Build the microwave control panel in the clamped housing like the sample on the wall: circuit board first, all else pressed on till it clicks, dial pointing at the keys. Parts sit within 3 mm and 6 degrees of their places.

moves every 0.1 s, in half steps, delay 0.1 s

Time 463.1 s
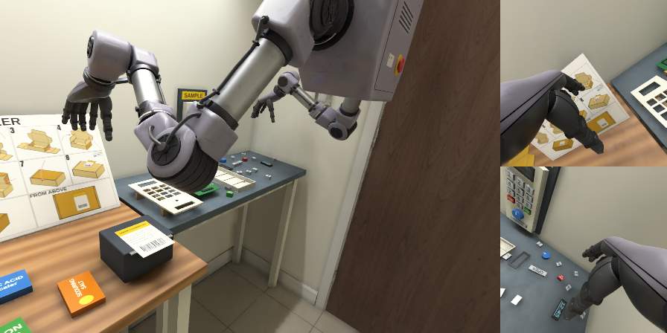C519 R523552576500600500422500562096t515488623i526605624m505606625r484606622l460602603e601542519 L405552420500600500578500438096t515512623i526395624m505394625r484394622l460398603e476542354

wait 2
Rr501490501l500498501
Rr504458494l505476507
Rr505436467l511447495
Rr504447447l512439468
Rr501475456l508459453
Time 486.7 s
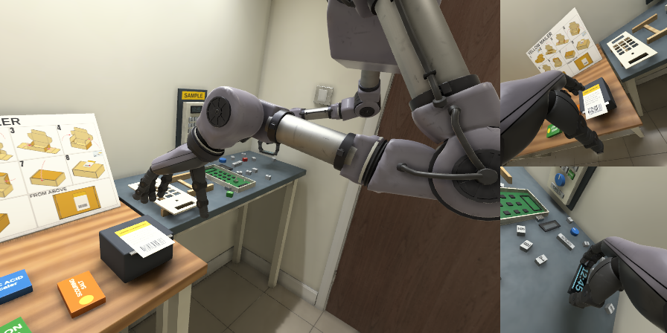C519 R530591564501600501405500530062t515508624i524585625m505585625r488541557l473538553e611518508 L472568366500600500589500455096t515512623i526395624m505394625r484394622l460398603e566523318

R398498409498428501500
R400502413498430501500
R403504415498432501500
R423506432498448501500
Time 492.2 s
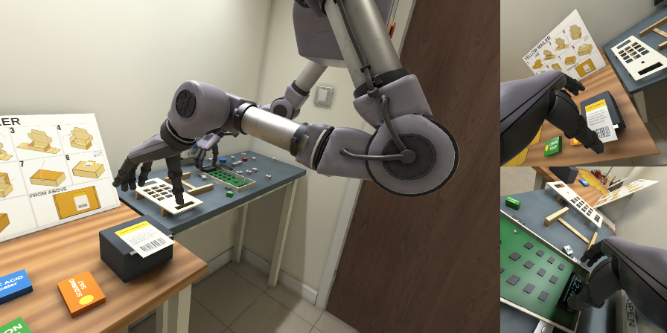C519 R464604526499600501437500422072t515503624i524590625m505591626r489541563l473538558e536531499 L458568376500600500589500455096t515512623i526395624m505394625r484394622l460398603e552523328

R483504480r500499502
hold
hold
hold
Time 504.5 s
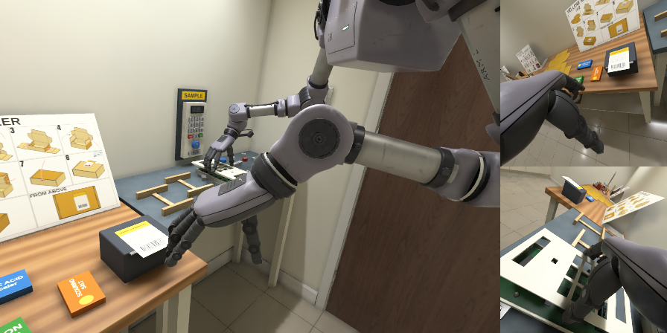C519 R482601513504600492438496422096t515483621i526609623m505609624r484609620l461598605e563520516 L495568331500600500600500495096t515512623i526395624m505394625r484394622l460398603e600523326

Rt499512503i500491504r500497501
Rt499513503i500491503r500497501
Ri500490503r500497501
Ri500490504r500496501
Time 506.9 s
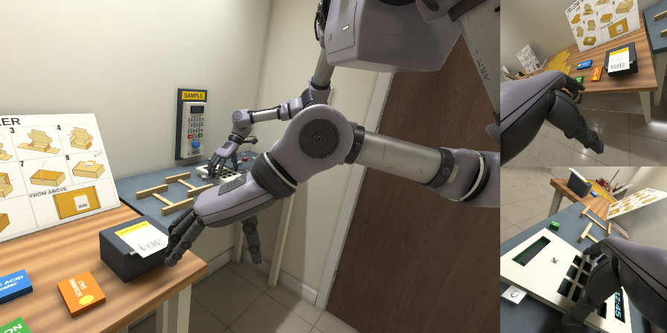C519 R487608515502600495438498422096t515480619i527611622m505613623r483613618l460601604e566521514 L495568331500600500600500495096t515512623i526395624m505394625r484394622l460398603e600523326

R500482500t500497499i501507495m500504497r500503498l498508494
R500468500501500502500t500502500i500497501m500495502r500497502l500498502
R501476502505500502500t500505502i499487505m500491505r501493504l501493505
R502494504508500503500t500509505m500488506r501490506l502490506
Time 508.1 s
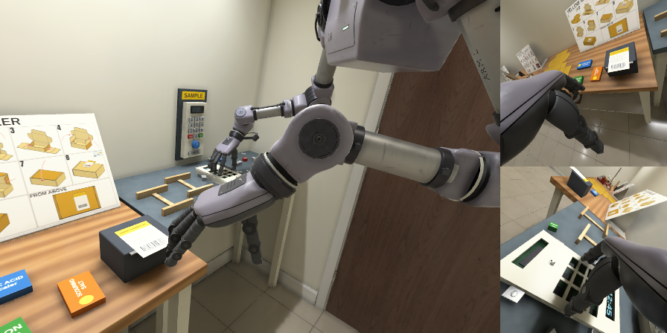C519 R487603515500600500438500422090t515492624i525595627m505599625r485599622l462596606e569519517 L495568331500600500600500495096t515512623i526395624m505394625r484394622l460398603e600523326

Rt500501500i501507498
Ri500503498
hold
R500506500i500501499
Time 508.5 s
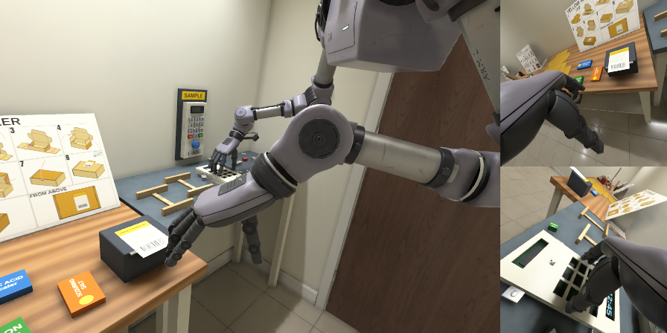C519 R487603516500600500438500422087t515495625i525597627m505598625r485598622l462593607e569519517 L495568331500600500600500495096t515512623i526395624m505394625r484394622l460398603e600523326

R502510499i500503498
R502514499i500504498
R502514499i501507498
R504520498t500508501i501505499m500498500
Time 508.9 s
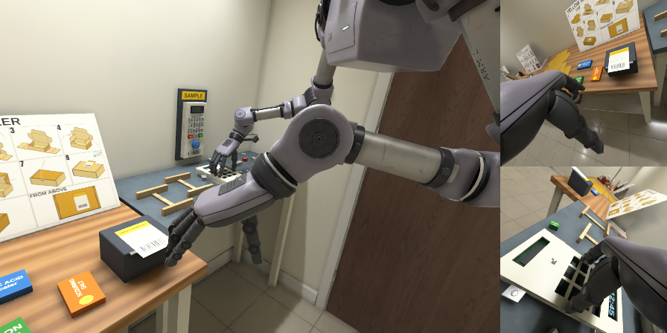C519 R487605515500600500438500421087t515495625i525595627m505598625r485598622l462593607e569520516 L495568332500600500600500495096t515512623i526395624m505394625r484394622l460398603e600523326

R507526496t500516502i500501500m500496501
Rt500521502i500497501m500495501
R506524495t500518502i500497501m500494502r500496500l500501500
Rt500516501
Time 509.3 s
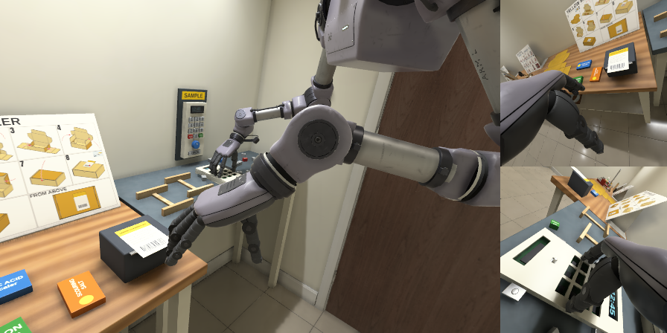C519 R487606516498600499438498421087t515496625i525597627m505599624r485598622l462593607e569520515 L495569332500600500600500495096t515512623i526395624m505394625r484394622l460398603e600522326

Ri500498500
R505520493t500515501
R503504496t500515502
R499486498t500513502i500501500m500495501
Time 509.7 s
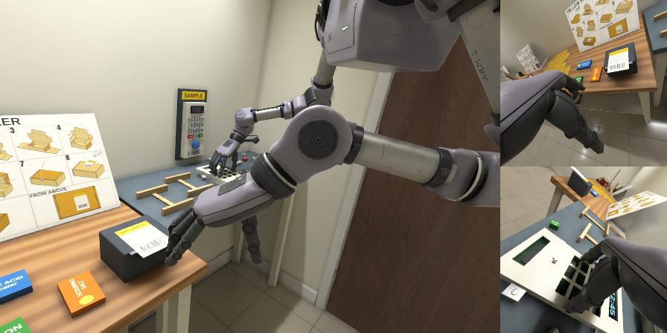C519 R487605516498600499438498422084t515497625i525595627m505598625r485595622l462594607e569519516 L495569332500600500600500495096t515512623i526395624m505394625r484394622l460398603e600523326

R497470499m500497500r500504500l499502499
R498460501t500499500
R501468502t500487498i500504498m500505500
R500480500i500503498m500504500
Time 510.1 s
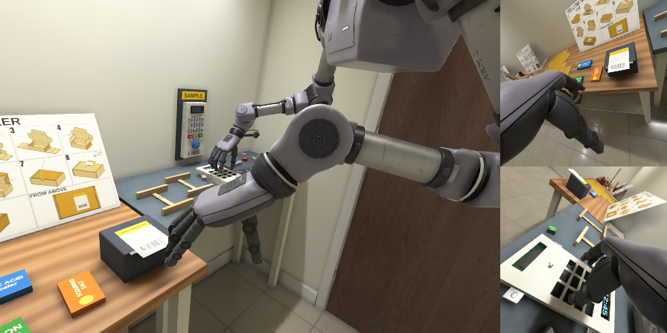C519 R487599516500600500438500422073t515507626i525596627m505595625r485598622l462596606e570516519 L495568332500600500600500495096t515512623i526395624m505394625r484394622l460398603e600523325

R499490498i500502498l500501500
Ri500503498
Ri500504498
Ri500504498
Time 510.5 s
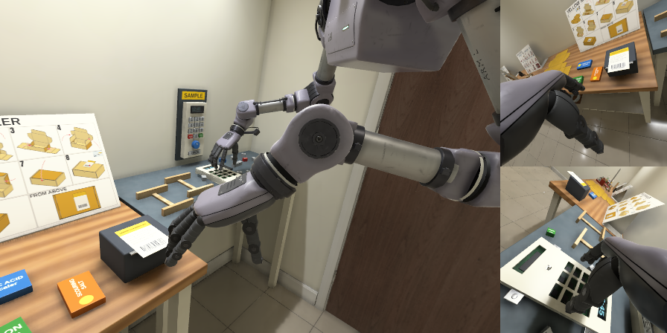C519 R487597515500600500438500422086t515495624i525594628m505598625r485598622l462596606e571514521 L495568331500600500600500495096t515512623i526395624m505394625r484394622l460398603e600523326

Ri501508497
Rt500499500i501508497r500499500
Rt500497499i501509497m500502500r502482498l501493502
Rt500494499i501508497m500505500r504453482l507468501
Rt500494499i501508498m500507500r504445458l511445481
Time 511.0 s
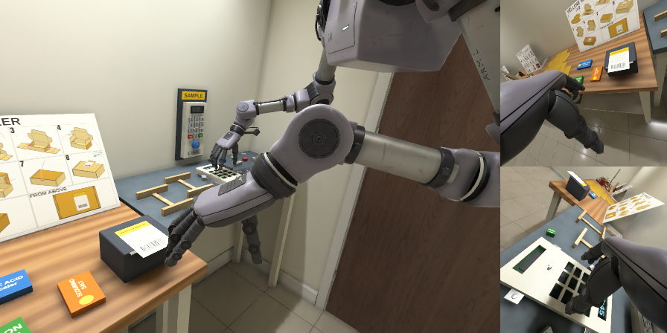C519 R487597515500600500438500422090t515494624i525598627m505599625r486588621l463591608e571514521 L495568331500600500600500495096t515512623i526395624m505394625r484394622l460398603e600523326

Rt500495499m500506500r502463451l509451454
Rr501486465l505474455
Rl500496473
Rr500499494l500500492
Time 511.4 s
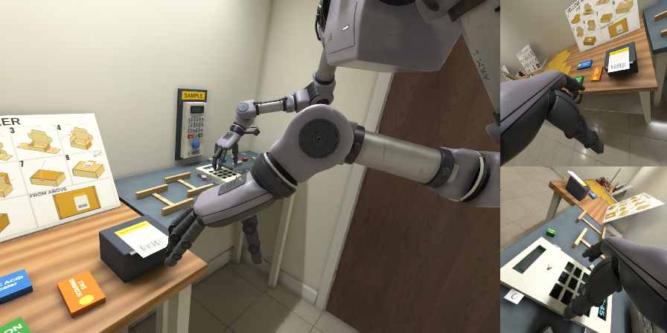C519 R487597515500600500438500422096t515488623i526605624m505606625r489540570l473536564e571514521 L495568331500600500600500495096t515512623i526395624m505394625r484394622l460398603e600523326

Rt500507502i500496501m500498500r500500496l500501495
R500492504500504500500t500510502i499493501m500495500
R502482508500512500500i499493501m500492500
R505484522500536500500i500495500m500495500
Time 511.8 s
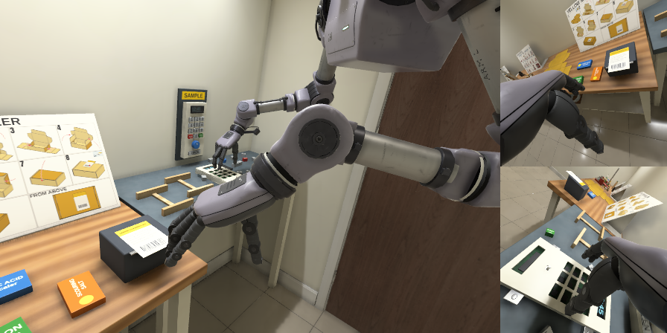C519 R487596516500600500435500424089t515496625i525599626m505602625r489540567l473537559e572512523 L495568331500600500600500495096t515512623i526395624m505394625r484394622l460398603e600523326

R507492535500560500500t500502500i500496500m500495500
R511498542500574500500i500499500m500498500
R511500546500580500500t500498500m500499500
R511500546501582502500t500500499i500499500m500497500
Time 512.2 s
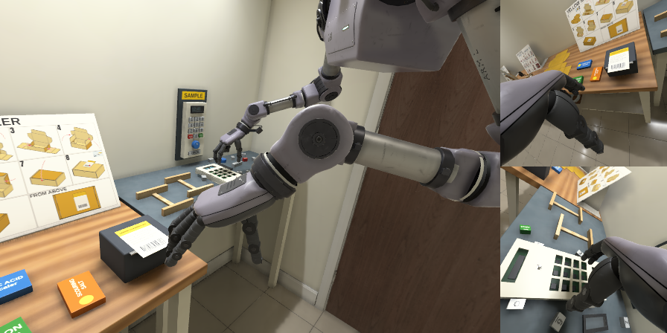C519 R489595525501600500406501466084t515498625i525596626m505597625r489540567l473537559e581506525 L495568332500600500600500495096t515512623i526395624m505394625r484394622l460398603e600523325

R510500545501580502500t500510501i500494501m500494500r500500498l500501499
R510500545501582502500t501522501i499489501m500489500r500500497l500500498
R509500547501584502500t500499500i500501500m500500501r500500499l500500501
R510502549503588501500i500504499m500503500r500500501l500500501
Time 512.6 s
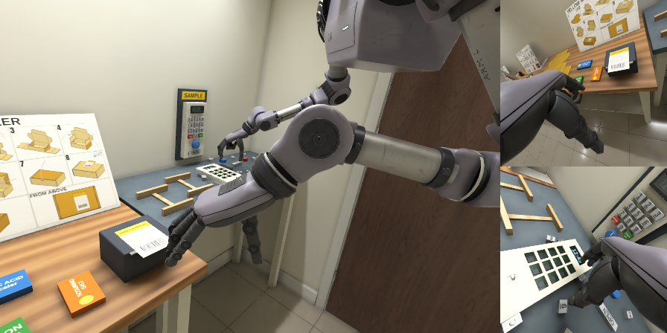C519 R491594534501600499402501518064t515510626i524589626m505590625r489540564l473538558e586508521 L495568332500600500600500495096t515512623i526395624m505394625r484394622l460398603e600523325

R508502550503588501500
R509502552503588501500
R512500553503588501500
R511500551502588499500
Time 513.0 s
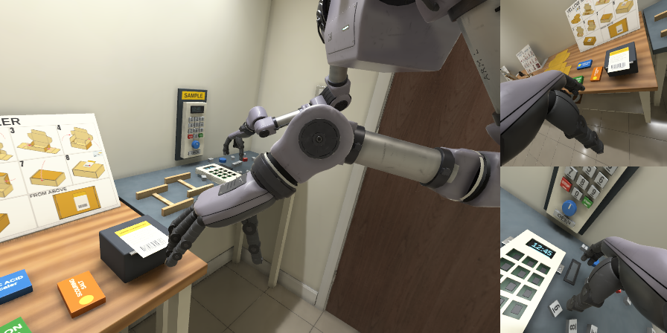C519 R493594546499600499439501579081t515499625i525595625m505595625r489540566l473538559e585516513 L495568331500600500600500495096t515512623i526395624m505394625r484394622l460398603e600523326

R511500551502588499500
R509502552504588498500
R511502551501588497500
R510516549501588497500
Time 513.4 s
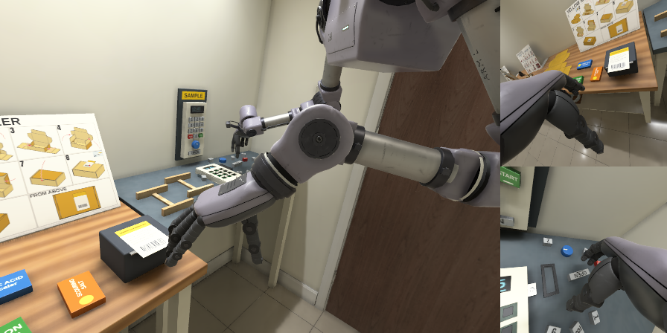C519 R495595556499600499491501600081t515499625i525595625m505595625r489540566l473538559e577522510 L495568331500600500600500495096t515512623i526395624m505394625r484394622l460398603e600523326

R511534551501586497500
R510546540501574497500
R506544529502554499500
R503534514502532499500
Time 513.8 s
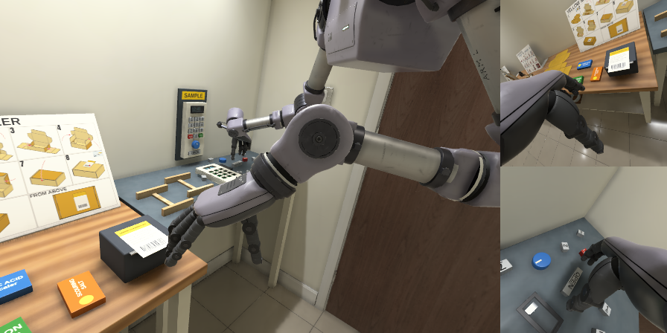C519 R497602566499600499547501588081t515499625i525595625m505595625r489540566l473538559e558528507 L495568332500600500600500495096t515512623i526395624m505394625r484394622l460398603e600523326

R503522505501514497500
R503512501
R502506499
hold
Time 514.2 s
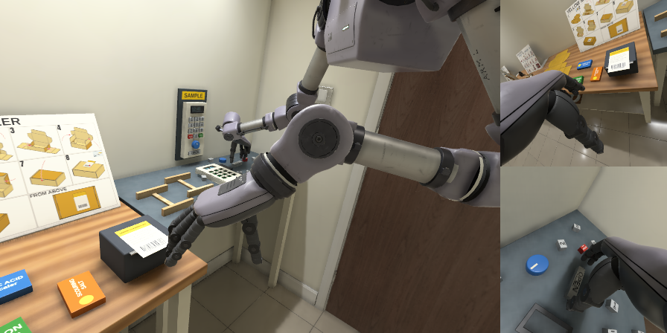C519 R498606567500600500555500583081t515499625i525595625m505595625r489540566l473538559e550529504 L495568331500600500600500495096t515512623i526395624m505394625r484394622l460398603e600523326

hold
hold
R499508498
R499514498
R499516498
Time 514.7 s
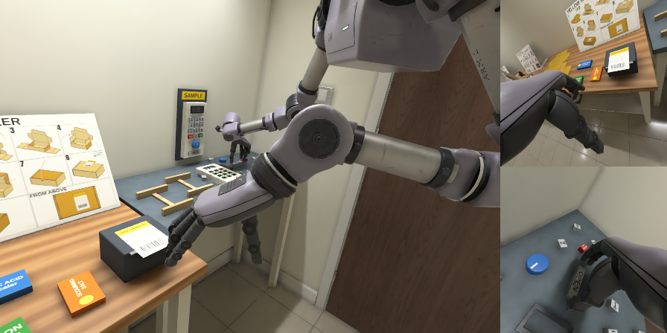C519 R498607567500600500555500583081t515499625i525595625m505595625r489540566l473538559e548529503 L495568332500600500600500495096t515512623i526395624m505394625r484394622l460398603e600523326

R500516500i500498500m500498500
R500512500t500504500i499495500m500495500
R500508500t500507500i499491500m500495500
Rt500510500i500495500m500495500
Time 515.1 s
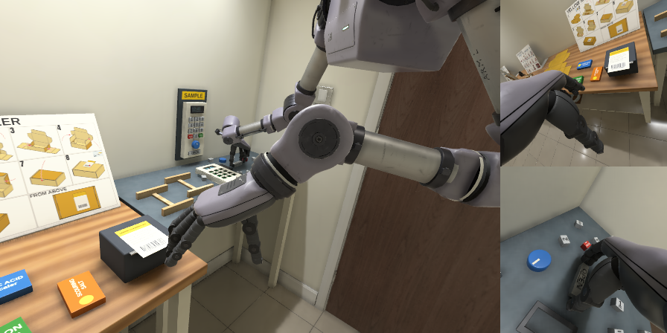C519 R498610566500600500555500583076t515501625i525591625m505592625r489540566l473538559e547530502 L495568331500600500600500495096t515512623i526395624m505394625r484394622l460398603e600523326

Rt500503500i500495500m500495500
Rt500498500i500499500m500495500
Rt500502500i500497500m500499500
Rt500509500i500496500m500499500r500500497l500500498
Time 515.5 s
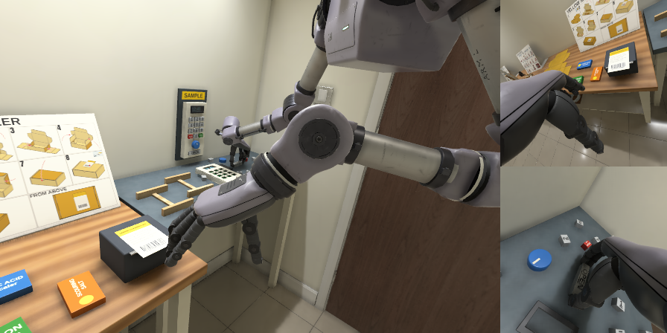C519 R498610566500600500555500583068t515504625i524587625m505587625r489540566l473538559e546530502 L495568331500600500600500495096t515512623i526395624m505394625r484394622l460398603e600523326

Rt500511500
R500496500i500495500m500497500r500500497l500500497
R500480500500498500500t501509500i500494500m500496500r500500497
R501460497500492500500l500500498
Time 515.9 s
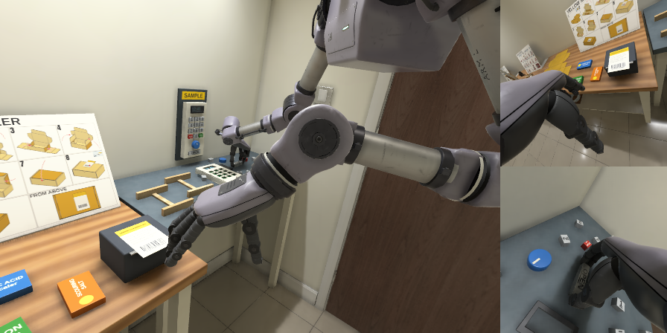C519 R498610566500600500555500583066t515506625i524587625m505588625r489540563l473538557e547530502 L495568331500600500600500495096t515512623i526395624m505394625r484394622l460398603e600523326

R504446482500474500500r500500497l500500498
R506444461500450500500r500500497l500500498
R510464443500430500500
R510486434497416499500r500501497l500501498
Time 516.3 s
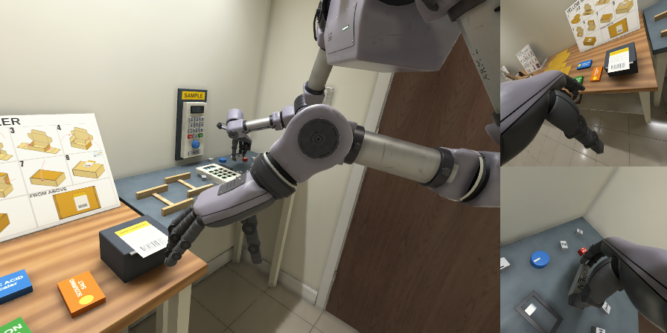C519 R498600563500600501538499592066t515506625i524586625m505587626r489540560l473538555e561528506 L495568332500600500600500495096t515512623i526395624m505394625r484394622l460398603e600523325

R509498432497410499500
R509500432498410501500
R510502429498410501500r500501499l500501498
R510502429498408501500
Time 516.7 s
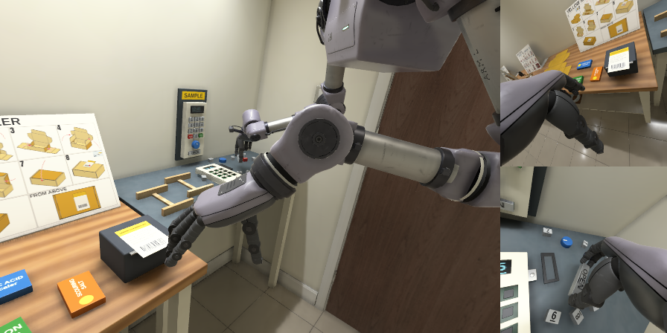C519 R501598546501600500468500595066t515506625i524586625m505587626r488541557l473539553e587521507 L495568331500600500600500495096t515512623i526395624m505394625r484394622l460398603e600523325

R508502430498408501500
R509500432498410501500
R511500431496410502500
R511500431496408502500
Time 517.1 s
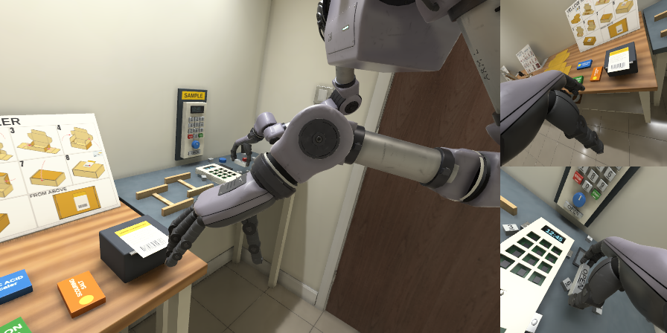C519 R503598531501600501416500554066t515506625i524586625m505587626r488542556l472539551e597512510 L495568331500600500600500495096t515512623i526395624m505394625r484394622l460398603e600523326

R510500434498412501500
R508500437498416501500
R509500439498418501500
R508500442497418499500
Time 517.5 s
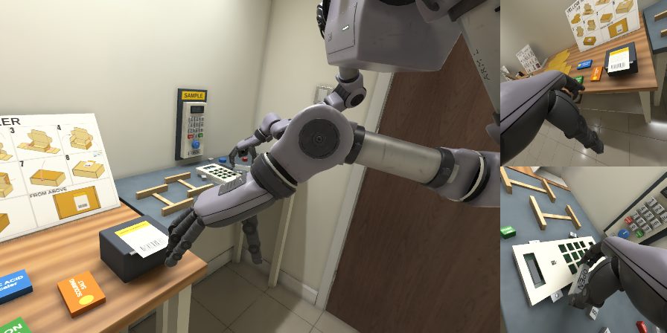C519 R504598519500600501400500500066t515506625i524586625m505587626r488542556l472539551e598508514 L495568331500600500600500495096t515512623i526395624m505394625r484394622l460398603e600523326

R509502439499416498500
R507502435497414499500
R507506440496424500500
R505512457497444499500
